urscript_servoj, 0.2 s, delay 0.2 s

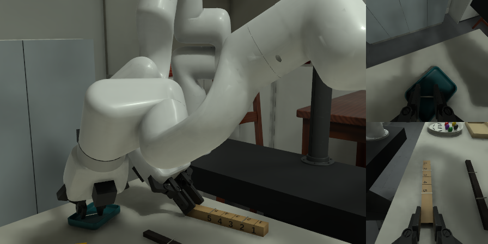R joints 35 19 -7 134 82 47 -143, 402 -10 32, -14 71 -69, 98 19 0, 21. L joints 174 -61 -128 90 -10 39 -77, 553 -108 37, -20 -57 -80, -95 33 0, 24. Camera 938 516 340, -69 -69 -21, -71 71 -1
servoj([0.6114, 0.3332, -0.1202, 2.3454, 1.4350, 0.8143, -2.4941]) # right
rq_move(194) # right
servoj([3.0367, -1.0622, -2.2419, 1.5637, -0.1778, 0.6766, -1.3488]) # left
rq_move(186) # left

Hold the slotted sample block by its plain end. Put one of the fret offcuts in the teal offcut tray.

rq_move(255) # right
servoj([3.0398, -1.0742, -2.2433, 1.5573, -0.1854, 0.6745, -1.3486]) # left
rq_move(143) # left
